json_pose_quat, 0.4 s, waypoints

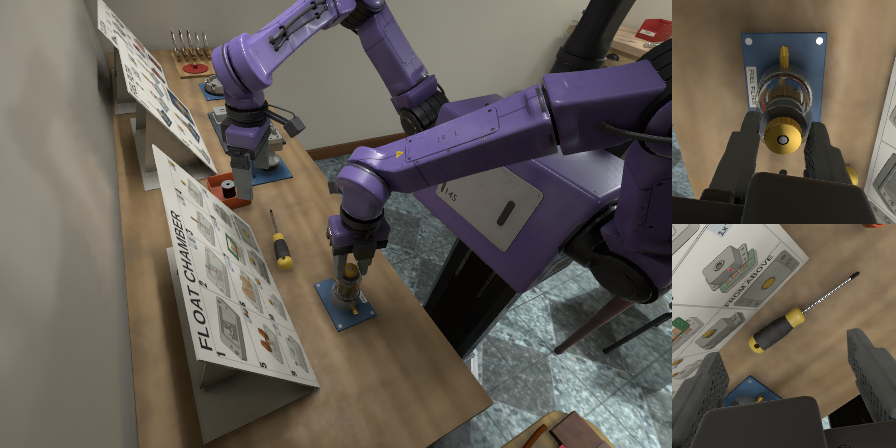R 500 -249 197, 0 0 -100, -62 -79 0, 93. L 400 -24 112, 0 0 -100, 97 -25 0, 36. Base. Camera 658 273 603, -41 -58 -70, -86 50 9
{"right": {"position": [0.500, -0.249, 0.197], "rotation": [0.000, 0.945, -0.327, 0.001], "gripper": 0.093}, "left": {"position": [0.400, -0.024, 0.112], "rotation": [0.002, -0.791, -0.612, 0.000], "gripper": 0.036}, "base": [0.000, 0.000, 0.000]}

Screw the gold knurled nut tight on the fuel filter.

{"right": {"position": [0.500, -0.250, 0.197]}, "left": {"position": [0.400, -0.024, 0.111], "rotation": [0.002, -0.939, -0.343, -0.001], "gripper": 0.019}}
